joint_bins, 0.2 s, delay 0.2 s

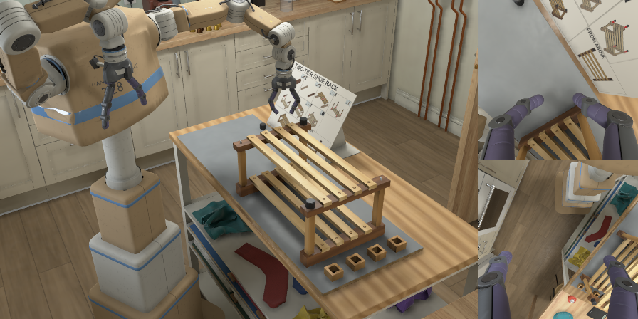R joints 145 28 -99 116 -84 50 87, 284 -199 526, 0 0 -100, 0 100 0, 126, tips 0 -74 146, 0 74 147. L joints 100 66 -126 77 -64 10 -51, 348 556 201, 0 0 -100, 89 46 0, 41, tips 0 29 146, 0 -28 146. Torso joints 747. Base. Camera 1249 -1102 1161, -48 70 -53, 84 53 -5

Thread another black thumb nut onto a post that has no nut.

128 128 128 128 128 128 128 255 128 128 128 128 128 128 114 142 124 122 145 130 114 82 128 128 128 128 128 128 128 128 128 128
